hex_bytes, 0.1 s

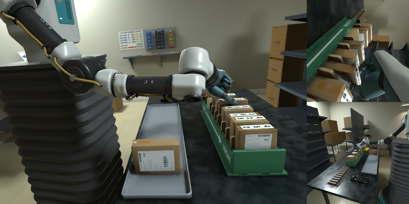R 239 214 606, 73 68 -5, 7 0 100, 11, tips 15 29 124, 15 66 125, 7 44 64, -10 42 58, -21 41 52. Base. Camera 1093, -3 31 95, 100 9 0

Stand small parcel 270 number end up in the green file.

800800800800800800D5E7FF7F0802801810801800800800800800800800800800800800800
